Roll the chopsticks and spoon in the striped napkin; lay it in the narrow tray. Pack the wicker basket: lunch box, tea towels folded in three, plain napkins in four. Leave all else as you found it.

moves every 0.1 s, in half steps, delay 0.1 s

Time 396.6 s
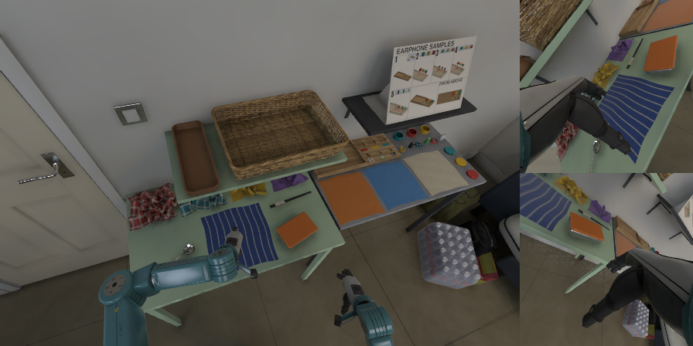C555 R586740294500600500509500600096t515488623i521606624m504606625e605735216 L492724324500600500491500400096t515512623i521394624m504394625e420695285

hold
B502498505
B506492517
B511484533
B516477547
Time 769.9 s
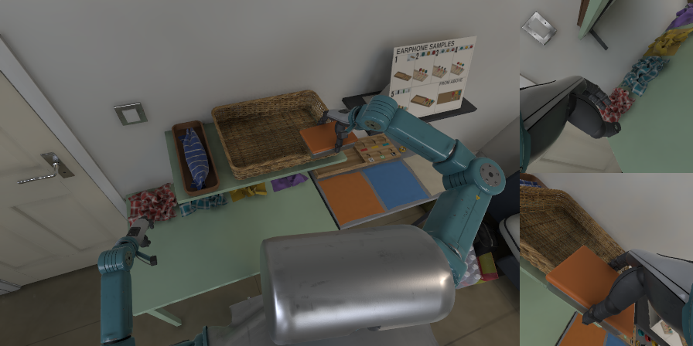C555 R565653398498600504466496594096t516490623i521607624m504605624e636625338 L414727338498598520507520402040t515480624i521426625m504426625e432698236

R470496587
R468496585
R468498583502502500500
R470498581
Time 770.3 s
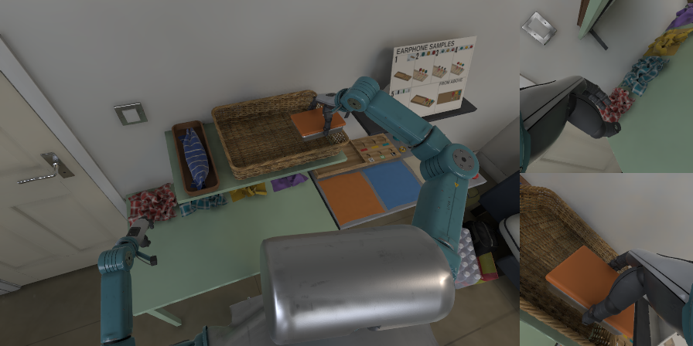C555 R559653416498600504466496594096t517490623i521607624m504605624e623623347 L414727338498598520507520402040t515480624i521426625m504426625e432698236

R472498577t500532503
R474496571
R477496563
R479496555
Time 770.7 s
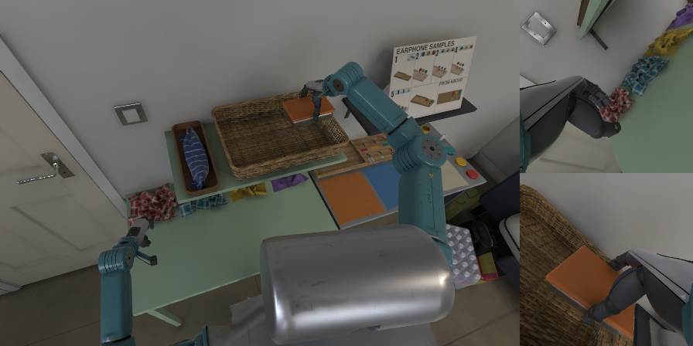C555 R553653433499600504467496594096t516490623i521607624m504605624e606623353 L414727338498598520507520402040t515480624i521426625m504426625e432698236

R483496542
R487498532
R493508522
R494522516502502500500
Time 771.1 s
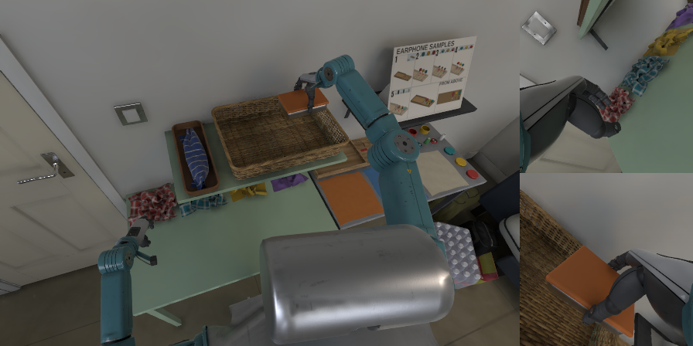C555 R549653443498600504467496594096t516490623i521607624m504605624e590622355 L414727338498598520507520402040t515480624i521426625m504426625e432698236

R494540514
R494554512
R496560510
R496560508
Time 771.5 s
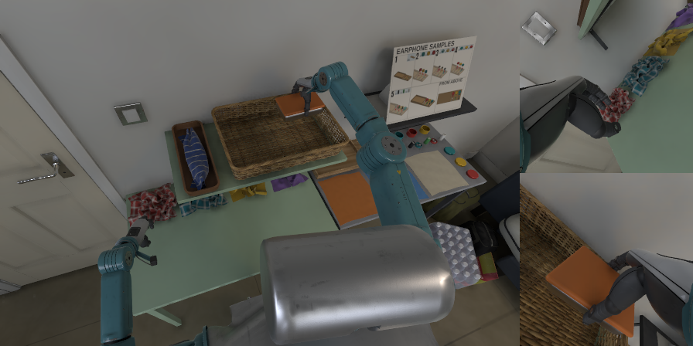C555 R548662446499600505468495594096t516490623i521607624m504605624e585626355 L414727338498598520507520402040t515480624i521426625m504426625e432698236

R496550506
R496534504
R500516502
hold
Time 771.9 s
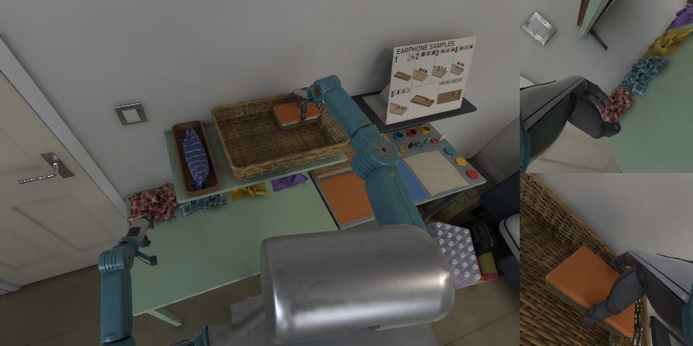C555 R547673447498600505468495594096t516490623i521607624m504605624e584632356 L414727338498598520507520402040t515480624i521426625m504426625e432698236

hold
hold
hold
Rt500532503i500471505
R500496498
